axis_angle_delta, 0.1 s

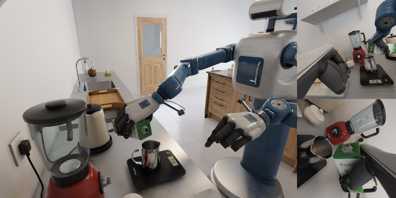R 1004 155 129, 31 -38 -87, 91 38 16, 40, tips 23 34 175, 30 90 176, 6 102 178, -17 105 173, -38 105 155. L 748 380 154, 64 -22 -74, -76 -34 -55, 0, tips 30 -63 114, 25 -67 177, 9 -62 105, -14 -57 94, -32 -55 85. Camera 1122 805 522, -29 -90 -33, -95 32 -3

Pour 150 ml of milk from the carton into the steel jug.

right position: 0.1 -0.3 0.6; rotation: -0.94 -0.34 0.00 5.4; gripper: 2.6; thumb: 0.1 3.4 -1.0; index: -0.1 -1.2 -0.3; middle: 0.0 -1.5 -0.3; ring: 0.0 -0.5 -0.1; little: -0.1 0.0 0.0
left position: -0.1 0.0 -0.1; thumb: 0.1 -0.1 0.0; index: 0.0 -0.1 0.0; middle: 0.0 0.0 0.0; ring: 0.0 0.0 0.0; little: 0.0 0.0 0.0
